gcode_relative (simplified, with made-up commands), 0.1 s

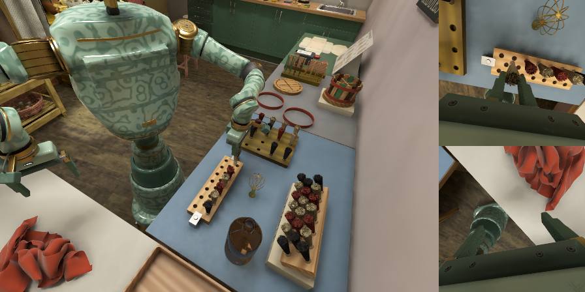R 313 -342 206, 1 0 -100, 0 -100 0, 110. L 465 219 160, 0 1 -100, 44 -90 -1, 24. Base. Camera 827 -158 710, -54 44 -72, 57 82 6

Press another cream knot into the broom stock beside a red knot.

T2 G91 G1 X1.0 Y-0.4 Z-9.4 A0.0 B0.0 C0.0 S0.1
